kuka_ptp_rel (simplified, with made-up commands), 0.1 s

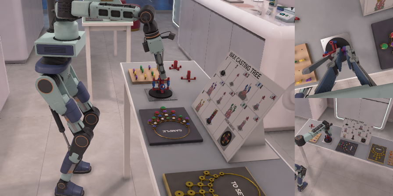R joints 78 77 84 73 -70 73 -18, 560 -385 122, 28 7 -96, 19 -98 -1, 13. Torso joints 387. Base. Camera 516 -1766 658, -1 90 -43, 100 3 3

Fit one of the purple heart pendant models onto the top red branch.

GRIP(7.0)
